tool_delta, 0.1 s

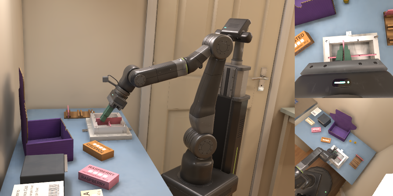R -157 422 1174, -52 84 -15, -27 0 96, 3. Base. Camera 487, 2 26 96, 100 -7 0

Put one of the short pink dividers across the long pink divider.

R498499504500500500497 B500500500
